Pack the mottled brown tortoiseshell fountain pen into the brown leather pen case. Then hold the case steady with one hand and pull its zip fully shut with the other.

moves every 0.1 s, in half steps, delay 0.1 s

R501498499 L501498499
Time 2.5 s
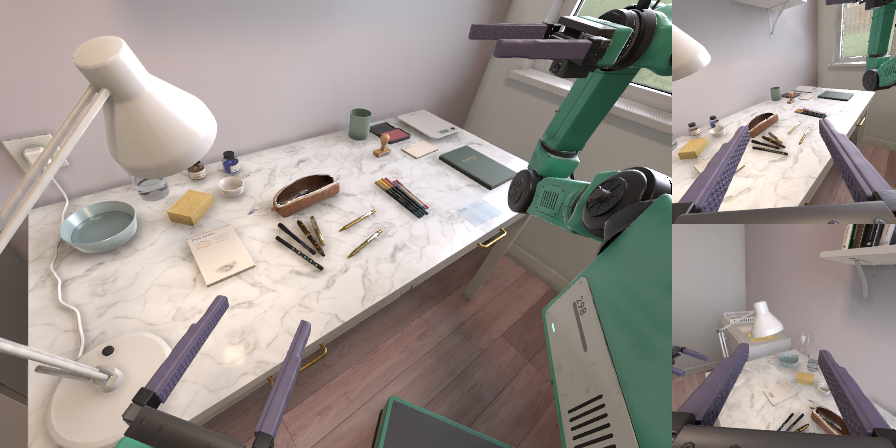C543 R548518358400507500500501600080e610584370 L487570290527507596596500473080e526592195

R501502499 L501502499
R501512499e500514500 L501512499e500514500
R503526497e501526501 L501526499e499528501
R501536499e500538500 L501536499e499538501
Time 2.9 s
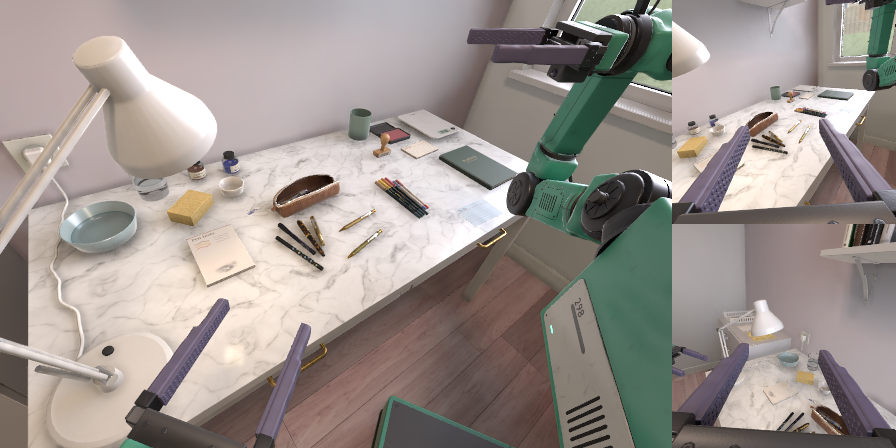C543 R548521357400507500500501600080e610587370 L487573290527507596596500473080e526595195

R501546499e497548494 L501546499e503542500
R501548499e496552493 L501548499e503542500
R501542499e497544497 L501542499e501540501
R503536497e501536501 L501534499e499538501
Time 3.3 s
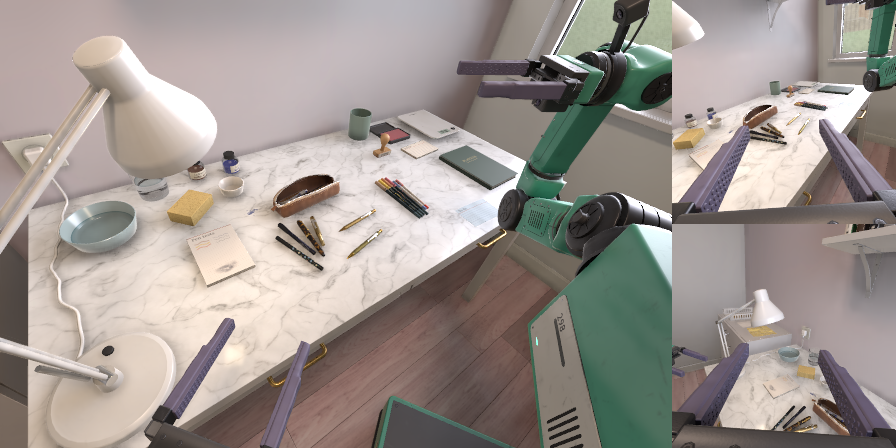C543 R548530358400507500500501600080e610595369 L487583290527507596596500473080e526602195

R503534497e503536503 L501534499e497538500
R501536499e501538501 L501536499e500540500
R501538499e500540500 L501538499e500540500
R501538499e500540500 L501538499e500540500
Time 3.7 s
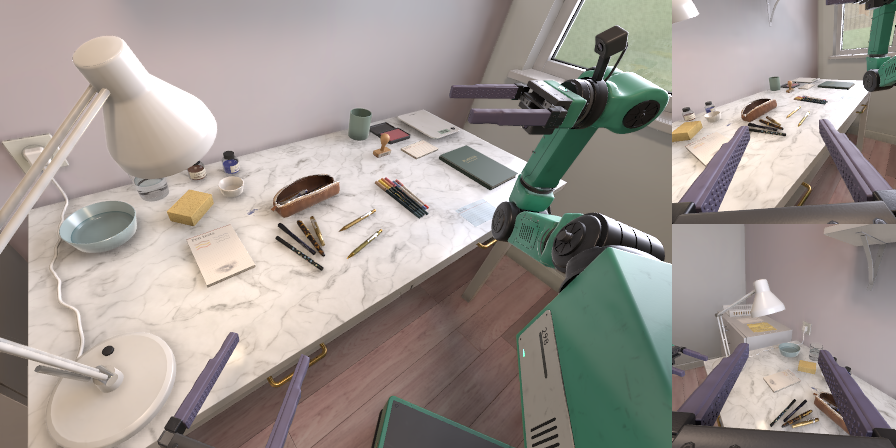C543 R548540357400507500500501600080e610606369 L487592290527507596596500473080e526613195

R501540499e499542499 L501540499e500540500
R503538500e500540500 L501538499e500540500
R501538499e501538501 L501538499e500540500
R503538497e501538501 L503538500e499540501
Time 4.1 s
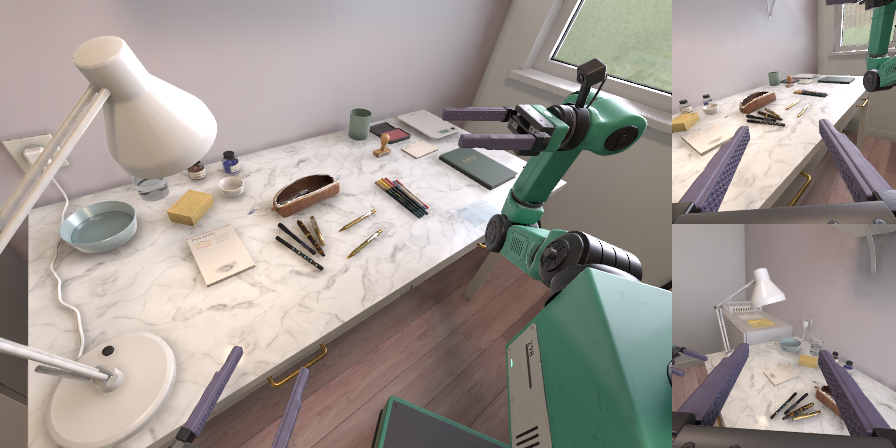C543 R548549358400507500500501600080e610615369 L487601290527507596596500473080e526622195

R503536497e501536501 L503536500e499540501
R501526499e504528507 L501526499e496536501
R501514499e504514507 L501514499e494524500
L501504499
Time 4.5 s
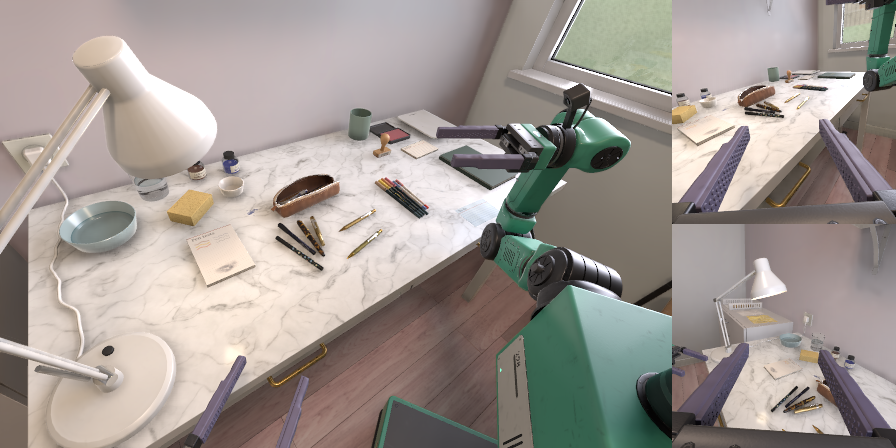C543 R548555357400507500500501600080e610621370 L487607290527507596596500473080e526629195

hold
hold
hold
R492514515502498496500
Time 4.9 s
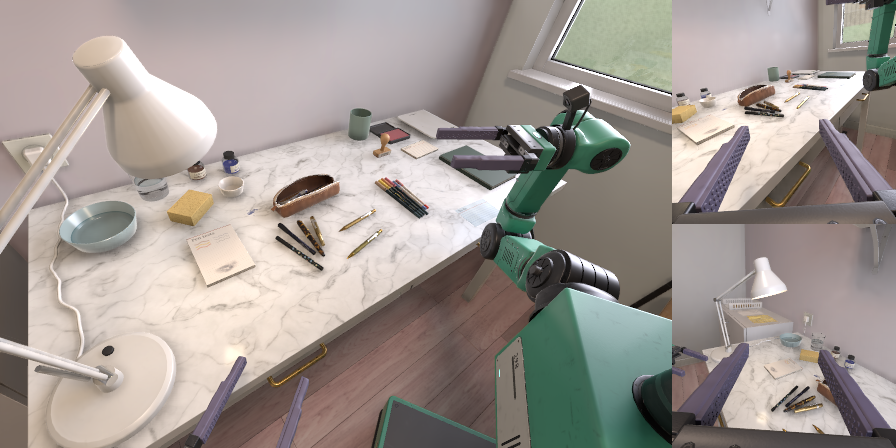C543 R548555357400507500500501600080e610621370 L487607290527507596596500473080e526630195

R483528535505494490500
R474542554506490483500
R467554565509490478500
R464560571511490476500
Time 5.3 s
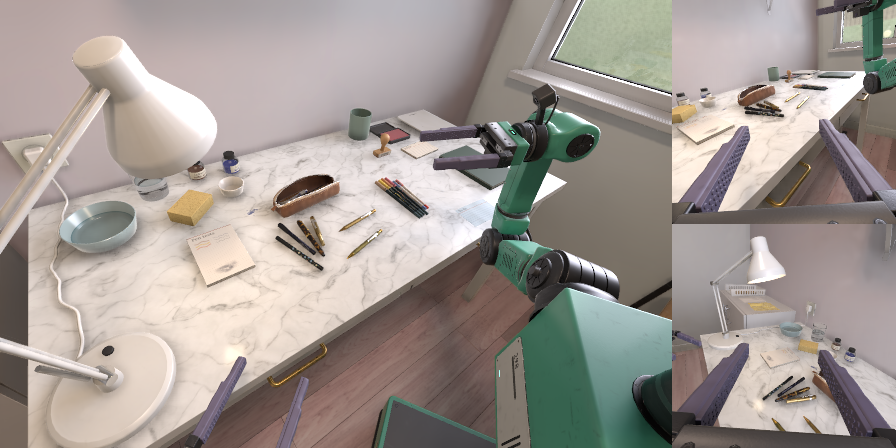C543 R542564369402519494493496600080e611623369 L487607290527507596596500473080e526630195

R464560573511488476500
R464560573510488475500
R464560573510490475500
R464560573511490476500
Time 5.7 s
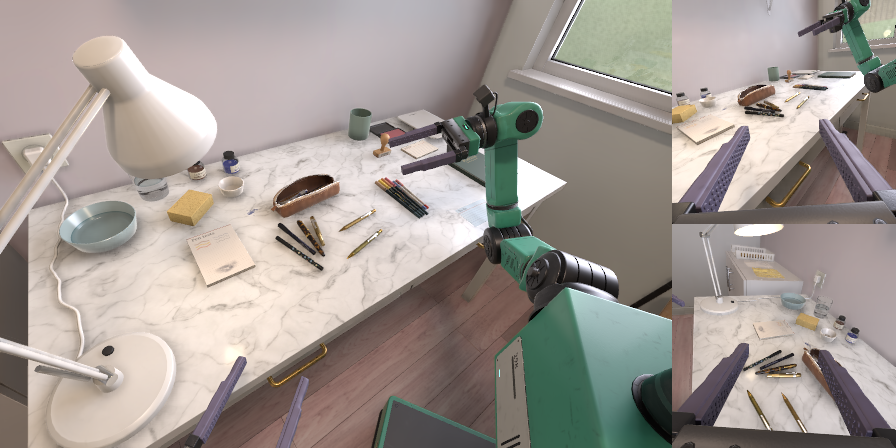C543 R535576383407535487483492598080e612621370 L487607290527507596596500473080e526630195

R466558575511490476500
R466556575511490476500
R466554572509490478500
R472548561509492481500
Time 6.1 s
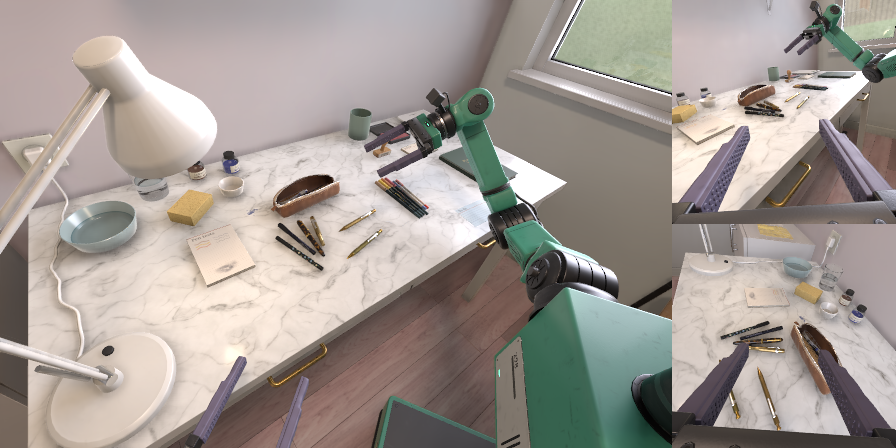C543 R526589399417552482472489595080e613611375 L487607290527507596596500473080e526630195

R477538549508494485500
R478532542508492488500e511408512
R480530540506494489500e520374501 Le500500500
R484530542505500490500e500372494
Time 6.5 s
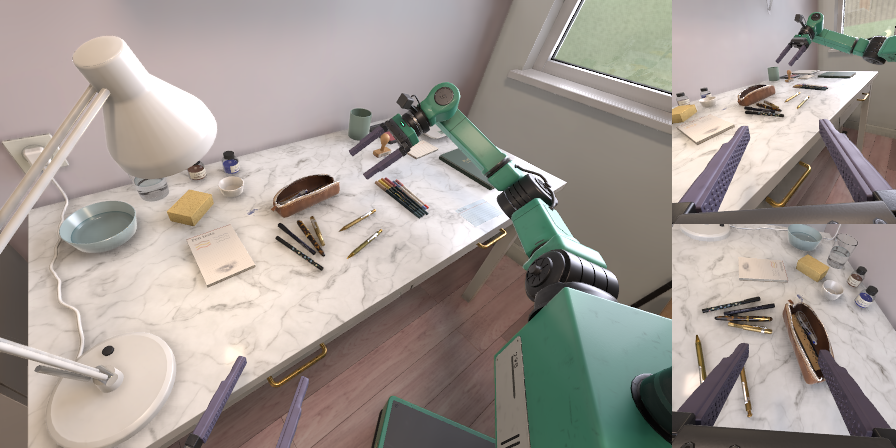C543 R520600411426564479463488592080e615587378 L487607290527507596596500473080e526630194

R480528540506500492500e472408493
R474528537506498492500e448438496
R462540538505498493500e425460501
R451554542503498494500e404482502
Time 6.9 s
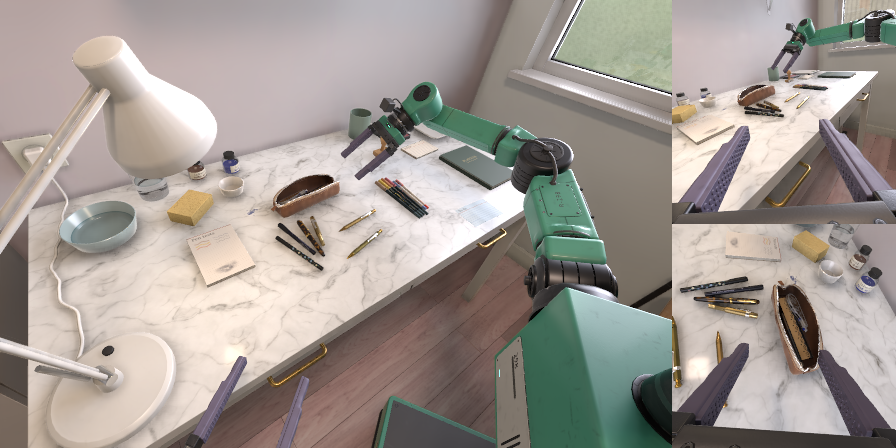C543 R515608420431570480461488591080e604571377 L487607290527507596596500473080e526630195

R452552533503498497500e411504500
R461538520
R477518508
hold
